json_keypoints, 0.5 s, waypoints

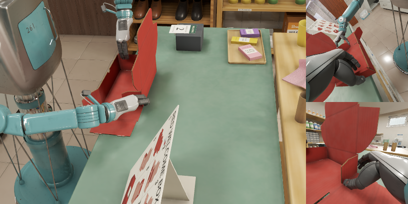R 503 -125 880, 3 73 -68, 91 27 32, 59, tips 27 12 124, 21 88 125, 5 85 125. L 411 119 943, 0 12 -99, -19 97 12, 31, tips 15 -24 124, 21 -70 125, 4 -70 125. Base. Camera 836 -1095 1690, -21 76 -62, 98 20 -7
{"right": {"points": [500.3, -213.0, 962.0, 467.6, -135.9, 867.4, 539.3, -114.9, 892.6], "thumb": [26.5, 12.3, 124.1], "index": [20.7, 87.6, 125.0], "middle": [4.6, 84.6, 125.1]}, "left": {"points": [411.6, 104.2, 1062.3, 406.5, 143.5, 946.2, 416.3, 93.9, 940.2], "thumb": [15.2, -23.8, 124.4], "index": [21.1, -69.6, 125.3], "middle": [4.2, -69.9, 125.0]}, "base": [0.0, 0.0, 0.000]}

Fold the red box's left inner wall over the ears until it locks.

{"right": {"points": [499.6, -211.7, 955.4, 465.6, -136.3, 859.2, 539.8, -113.6, 885.7], "thumb": [15.6, 7.7, 124.4], "index": [21.4, 85.5, 125.2], "middle": [4.6, 84.4, 125.1]}, "left": {"points": [409.9, 99.5, 1082.7, 402.8, 148.5, 970.5, 428.4, 105.7, 961.6], "thumb": [14.6, -24.3, 124.0], "index": [21.1, -69.7, 126.0], "middle": [4.2, -69.8, 125.1]}, "base": [-0.1, 0.0, 0.000]}
